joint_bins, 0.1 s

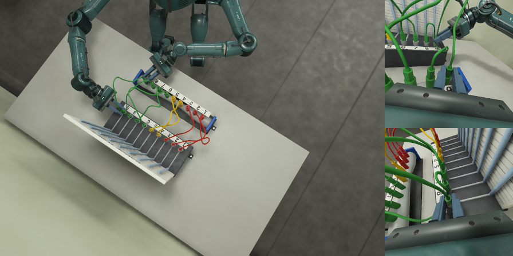R joints 89 33 -76 55 -63 61 -47, 683 -154 118, 38 69 -61, 88 -48 0, 15. L joints 84 32 -88 115 -158 39 67, 516 -66 118, 65 -71 -27, -73 -68 0, 15. Torso joints 203. Base. Camera 863 198 1187, -13 -2 -99, -12 99 0

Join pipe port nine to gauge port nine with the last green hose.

128 127 128 126 128 128 127 62 127 128 128 127 127 127 128 62 128 128 128 128
